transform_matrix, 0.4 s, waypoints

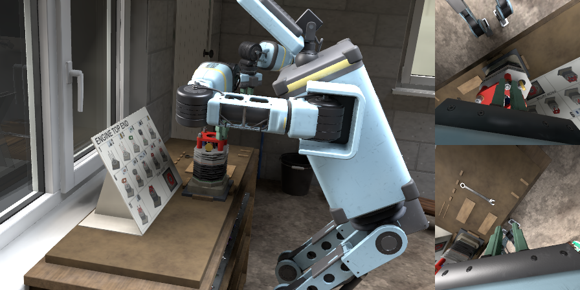R 348 -389 272, 0 -1 -100, -66 -75 1, 22. L 376 -23 231, 0 0 -100, 69 73 0, 12. Base. Camera 129 1473 665, 16 -94 -29, -98 -19 7
right matrix: 0.747 -0.665 -0.004 0.348 -0.665 -0.747 -0.014 -0.389 0.006 0.013 -1.000 0.272; gripper: 0.022
left matrix: -0.727 0.686 -0.004 0.376 0.686 0.727 0.004 -0.023 0.006 0.001 -1.000 0.231; gripper: 0.012
base: 0.000 0.000 0.000

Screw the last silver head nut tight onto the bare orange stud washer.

right matrix: 0.747 -0.665 -0.004 0.349 -0.665 -0.747 -0.014 -0.389 0.006 0.013 -1.000 0.272
left matrix: -0.296 0.955 0.005 0.377 0.955 0.296 0.009 -0.024 0.007 0.007 -1.000 0.232; gripper: 0.022
